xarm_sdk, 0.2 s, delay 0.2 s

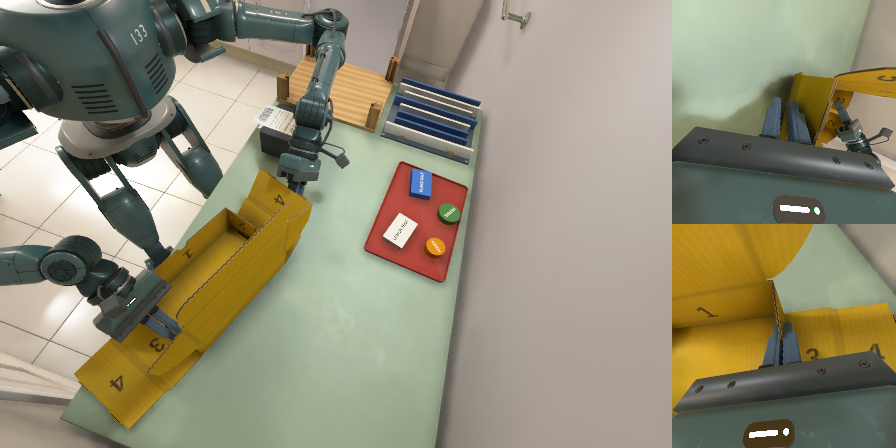R 559 -218 900, 72 18 -67, 23 -97 -1, 2. L 511 99 926, 37 -61 -70, 12 -72 69, 11. Base. Camera 804 -179 1554, -28 44 -85, 72 68 12
right.set_servo_cartesian([558.9, -218.3, 899.8, -179.0, -48.3, 12.6])
right.set_gripper_position(15)
left.set_servo_cartesian([511.2, 98.5, 926.0, 135.6, -11.3, 20.2])
left.set_gripper_position(83)
base.move(0.0, 0.0, 0.0)

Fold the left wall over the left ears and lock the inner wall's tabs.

right.set_servo_cartesian([558.3, -218.8, 897.6, -179.9, -49.5, 13.3])
right.set_gripper_position(0)
left.set_servo_cartesian([518.1, 94.2, 936.8, 134.2, -13.7, 22.2])
left.set_gripper_position(392)
base.move(-0.1, 0.0, 0.0)
